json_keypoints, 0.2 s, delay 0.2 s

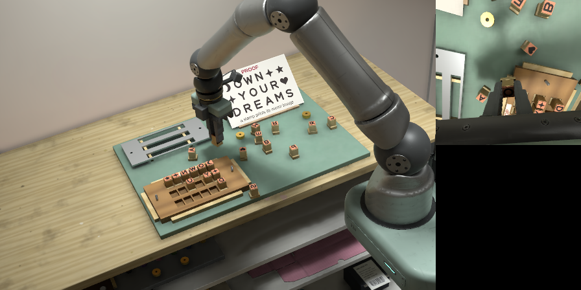R 299 -435 103, 0 0 -100, -31 95 0, 17. Base. Camera 726 836 1107, -25 -75 -61, -91 40 -12
{"arm": {"points": [299.0, -435.5, 223.1, 304.6, -452.8, 103.1, 293.3, -418.0, 103.1]}, "base": [0.0, 0.0, 0.000]}

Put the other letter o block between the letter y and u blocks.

{"arm": {"points": [365.0, -377.3, 218.1, 365.3, -387.4, 98.1, 364.1, -367.4, 98.1]}, "base": [-0.1, 0.0, 0.000]}
